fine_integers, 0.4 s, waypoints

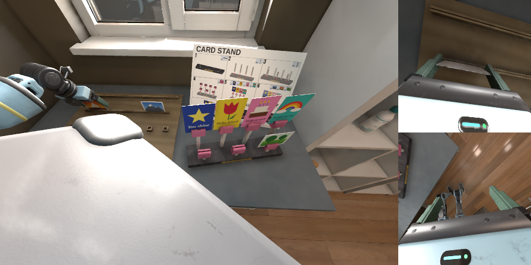R 375 -270 287, 1 1 -100, -1 -100 -1, 110. L 263 729 55, 33 24 -92, 58 -81 0, 100. Base. Head 38 54. Camera 191 45 483, 46 36 -81, 61 -79 0
37522,-27037,28678,-31334,169,-113,11000,26308,72869,5513,-28138,-9053,-5909,9963,0,0,0,6622,9411

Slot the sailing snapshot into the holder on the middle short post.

37497,-27037,28684,-31334,169,-113,11000,26300,72884,8119,-28151,-9033,-5893,9562,-8,-6,1,6618,9411
